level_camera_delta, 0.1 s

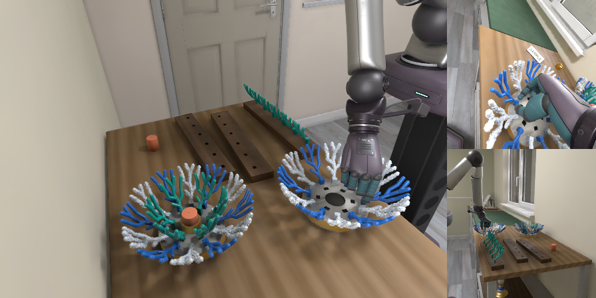R 283 456 458, 6 100 -2, -30 0 -95, 4, tips 15 33 123, 16 59 124, 7 45 63, -10 43 56, -22 42 51. Base. Camera 508, -3 57 82, 100 6 0

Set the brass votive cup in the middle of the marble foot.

R484460485500505499521t500480501i499521501m500498504r500498504l500499503 B500500500
